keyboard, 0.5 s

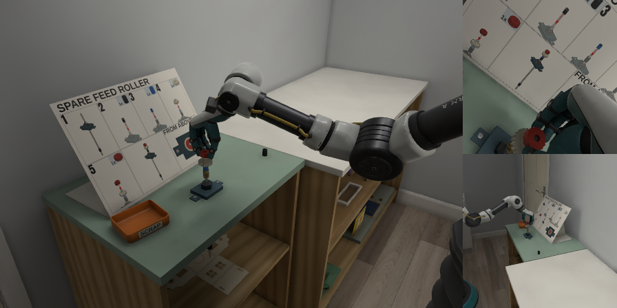R -69 405 797, 0 100 0, -85 0 53, 17, tips 19 30 124, 20 66 126, 3 59 125, -12 56 122, -28 58 109. Base. Camera 524, 0 46 89, 100 1 0

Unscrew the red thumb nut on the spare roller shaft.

> q26 x14 thumb -2 -10 7 index 0 5 4 middle -1 1 1
